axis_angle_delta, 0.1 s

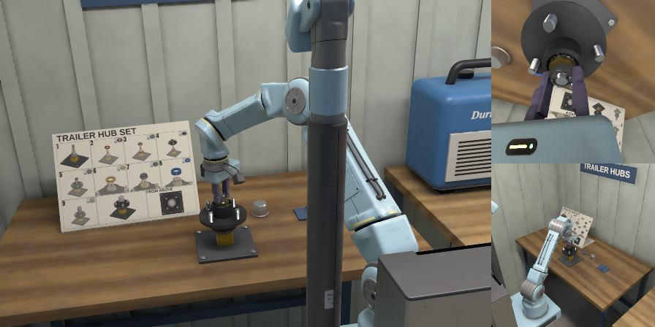R 576 280 156, 0 0 -100, -71 71 0, 27. Base. Camera -688 385 791, 91 -13 -39, -16 -99 -4

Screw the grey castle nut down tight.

position: 0.3 0.3 0.0; rotation: -0.02 0.00 -1.00 25.7; gripper: 0.0
base: 0.0 0.0 0.0
